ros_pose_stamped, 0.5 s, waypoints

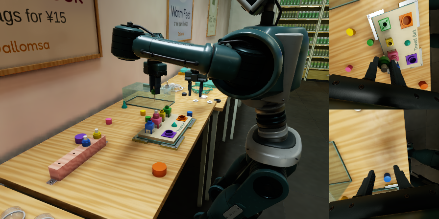R 338 -224 951, 0 1 -100, -99 -11 0, 46. L 430 36 1022, 0 1 -100, -91 40 1, 27. Base. Camera -37 808 1283, 44 -82 -36, -88 -48 1
right_pose: {position: {x: 0.3378, y: -0.2244, z: 0.9509}, orientation: {x: -0.746, y: 0.666, z: 0.001, w: 0.003}}
right_gripper: {position: 0.0456}
left_pose: {position: {x: 0.4296, y: 0.0358, z: 1.0221}, orientation: {x: -0.546, y: 0.838, z: 0.006, w: 0.002}}
left_gripper: {position: 0.0274}
base: {forward: 0.0000, left: 0.0000, turn_left: 0.000}

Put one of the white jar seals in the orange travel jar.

right_pose: {position: {x: 0.3193, y: -0.3482, z: 0.9366}, orientation: {x: -0.745, y: 0.667, z: 0.001, w: 0.000}}
left_pose: {position: {x: 0.4131, y: -0.0431, z: 1.0045}, orientation: {x: -0.556, y: 0.831, z: 0.003, w: 0.000}}
left_gripper: {position: 0.0225}
